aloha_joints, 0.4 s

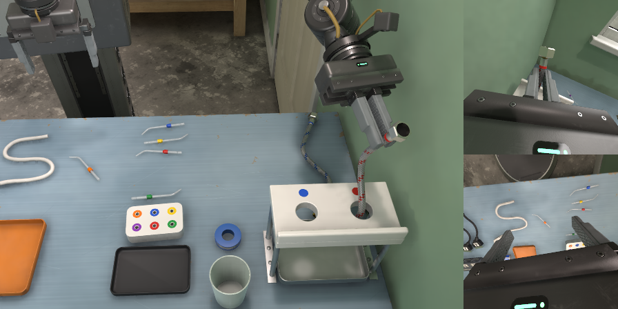R joints 131 -6 -88 114 -68 36 -142, 312 57 229, 0 0 -100, 0 100 0, 110. L joints -24 123 9 103 -5 -20 -50, 668 536 308, 95 7 -30, 9 -99 7, 9. Torso joints 599. Camera 1006 260 741, -62 12 -77, 18 98 0
[-0.423, 2.151, 0.153, 1.790, -0.093, -0.342, -0.879, 0.09, 2.294, -0.112, -1.529, 1.981, -1.190, 0.627, -2.478, 1.00, 0.599]

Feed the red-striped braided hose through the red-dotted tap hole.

[-0.571, 2.150, 0.187, 1.739, 0.005, -0.372, -0.913, 0.00, 2.294, -0.111, -1.529, 1.982, -1.190, 0.627, -2.477, 1.00, 0.599]
